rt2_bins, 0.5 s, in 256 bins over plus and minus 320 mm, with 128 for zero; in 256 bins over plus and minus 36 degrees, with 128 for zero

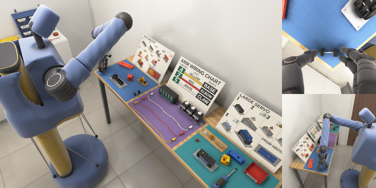R 501 344 35, -2 -1 -100, -68 -73 2, 67, tips 0 -45 176, 15 44 178, -15 44 178. Base. Camera 48 -1158 1154, 36 63 -69, 87 -50 0

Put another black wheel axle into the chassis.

0 128 128 125 128 128 128 153 128 129 128 128 127 128 128 127 128 128 128 128
